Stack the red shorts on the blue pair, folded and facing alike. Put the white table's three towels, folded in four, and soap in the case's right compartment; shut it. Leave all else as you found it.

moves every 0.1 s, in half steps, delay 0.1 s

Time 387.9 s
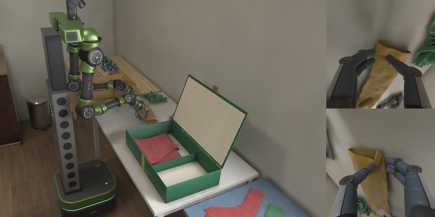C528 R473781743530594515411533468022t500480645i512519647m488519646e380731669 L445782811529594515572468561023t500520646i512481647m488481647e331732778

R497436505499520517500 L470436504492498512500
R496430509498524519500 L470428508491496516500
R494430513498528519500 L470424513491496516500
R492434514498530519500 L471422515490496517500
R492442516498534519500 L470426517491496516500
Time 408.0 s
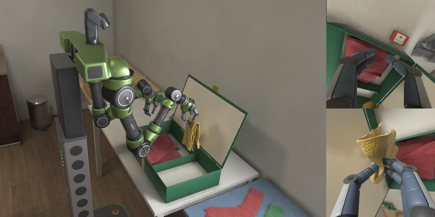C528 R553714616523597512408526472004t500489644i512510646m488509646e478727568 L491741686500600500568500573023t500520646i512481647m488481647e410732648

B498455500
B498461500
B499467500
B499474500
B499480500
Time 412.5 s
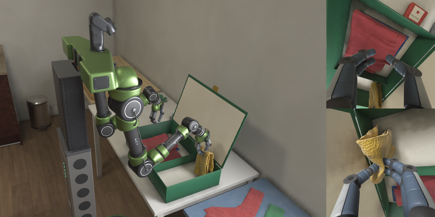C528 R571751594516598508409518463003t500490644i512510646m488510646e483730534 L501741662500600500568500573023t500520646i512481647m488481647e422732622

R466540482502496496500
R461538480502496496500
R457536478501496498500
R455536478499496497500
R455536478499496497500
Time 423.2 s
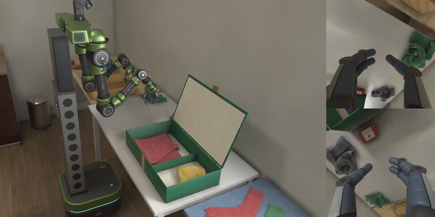C528 R487739726500600500401500488037t500472646i512527647m488527647e411732682 L439741820500600500568500573023t500520646i512481647m488481647e361732779

hold
hold
hold
hold
hold
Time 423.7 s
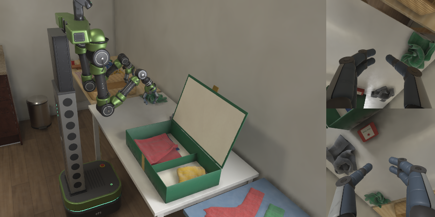C528 R486739727500600500401500488037t500472646i512527647m488527647e410732684 L439741821500600500568500573023t500520646i512481647m488481647e360732781

hold
R496502523500498500500t500505500i500495500m500494500 L501502512t500504500i500496500m500496500
R495504544500496500500 L505506522500498500500
R494508561500492500500t500502500i500499500m500499500 L510510531i500497500
R495508570500492500500t500507498i500495499m500495499 L510512535
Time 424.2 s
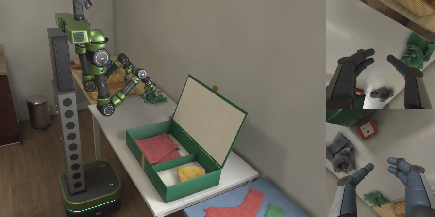C528 R486740731500600500401500486029t500476646i512523647m488523647e411732685 L439741823500600500568500574029t500523646i512478647m488478647e360732781

R492512575500492500500t500501500i500498500m500498500 L511514538500498500500
R492512580500492500500t500501500m500498500 L510516540500496500500
R492516584500490500500 L514518542
R494518590500490500500 L516520542501496498500
R496522595502488501500 L519522546
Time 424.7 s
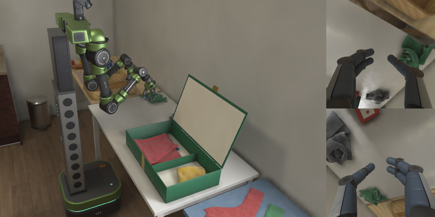C528 R485743747500600499402500480026t500478646i512521647m488521647e415731691 L442745831500600500566500575030t500524646i512477647m488477647e364732783

R498524600503488499500 L521526547501496498500
R499528605503486499500 L522530547
R497530608501486498500 L525532546500496500500
R499532609500486500500 L525534546500496500500
R501536610500486500500 L526536545500496500500
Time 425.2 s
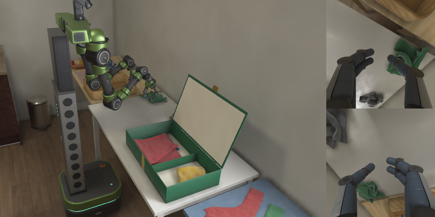C528 R485748769500600499404500471026t500478646i512521647m488521647e420729701 L447751841500600500564500577030t500524646i512477647m488477647e368731787

R503538609502486501500 L528536544501496498500
R504538607503486499500 L527538541
R504538603503482499500 L529538537
R505538596503480499500 L529540533
R505540590502476501500 L530538531502502501500
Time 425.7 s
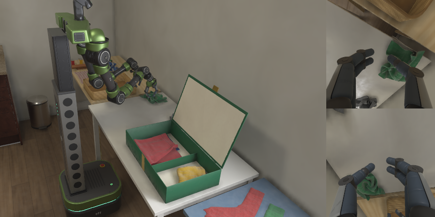C528 R486757792500600499408500461026t500478646i512521647m488521647e425724713 L453759851500600499563500578030t500524646i512477647m488477647e373730791

R508542585502476501500 L528538530
R508542578500478500500 L525538527
R508542574501480498500 L524538524501502498500
R509540568503480499500 L524536520
R508538561503482499500 L523534517501502498500
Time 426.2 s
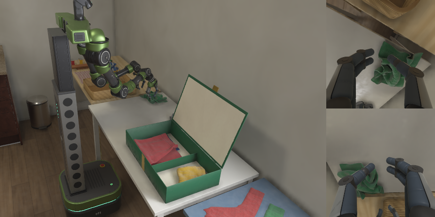C528 R488766809500600499415499447026t500478646i512521647m488521647e430718725 L459768857500600500563500577030t500524646i512477647m488477647e377728795

R507536556503484499500 L522534514500502500500
R507532552503484499500 L520532514500502500500
R506522536 L514520508
L507510503
R498502504500498500500
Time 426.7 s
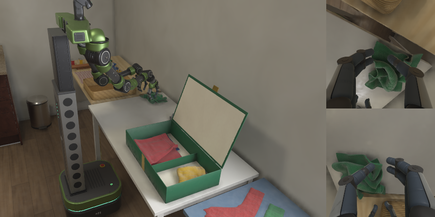C528 R489773820500600500422500438026t500478646i512521647m488521647e434710733 L463774860500600500564500576030t500524646i512477647m488477647e381727797

hold
L499496497
hold
hold
R502498496
L500496496
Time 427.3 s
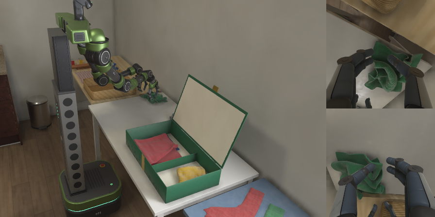C528 R489773821500600499422500437026t500478646i512521647m488521647e434710734 L463774860500600500564500576030t500524646i512477647m488477647e381726797

R502498495 L500494496
hold
hold
hold
R497506497500502500500 L500504496
R495512496502506501500 L499510493500502500500
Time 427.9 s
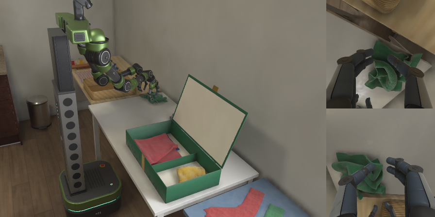C528 R490773820500600499422500437026t500478646i512521647m488521647e434710734 L464774860500600500564500576030t500524646i512477647m488477647e381726797

R491520496502508501500 L500516491
R491524496502510501500 L498518490
R491528496501510498500 L498522490502502501500
R492532494501512498500 L498524490
R494536495500512500500 L499528493500502500500
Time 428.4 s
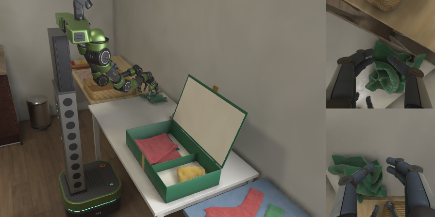C528 R489777820500600500419500441026t500478646i512521647m488521647e433710734 L464777859500600500565500576030t500524646i512477647m488477647e381727797

R495538498500512500500 L498528495501502498500
R498538499 L497528497
R497536501 L499528497
R495528502 L499524497
R493518506 L499520497
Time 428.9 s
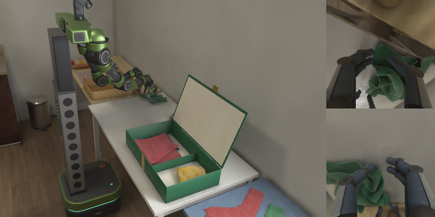C528 R488785820500600500415500447026t500478646i512521647m488521647e434708736 L463783858500600500566500575030t500524646i512477647m488477647e380727796

R491508511 L499516497
R488502517 L499512497
L499508497
R495496506
hold
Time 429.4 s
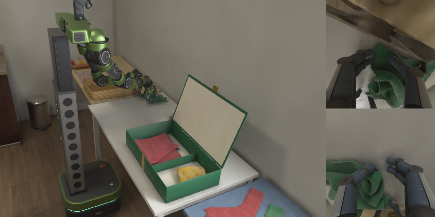C528 R486788823500600500415500447026t500478646i512521647m488521647e434705740 L463787858500600500566500575030t500524646i512477647m488477647e380727796

R499498497
hold
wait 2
L500500500
hold
L501502498
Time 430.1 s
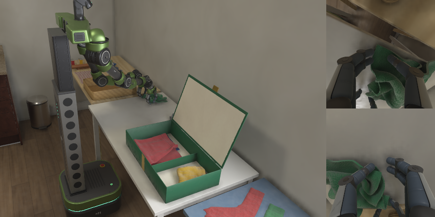C528 R486788823500600500415500447026t500478646i512521647m488521647e434704740 L463788858500600500566500575030t500524646i512477647m488477647e380727796

L499504497
L499506497
L499506497
hold
hold
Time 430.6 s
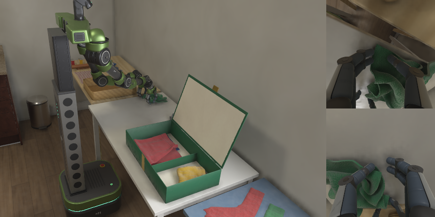C528 R486788823500600500415500447026t500478646i512521647m488521647e434704740 L464789858501600500566499575030t500524646i512477647m488477647e380727796

hold
Lt500496500i500505500m500505500
L499504497t500495500
Lt500495500i500506500m500505500
Lt500495500i500506500m500505500
Lt500495500i500506500m500505500
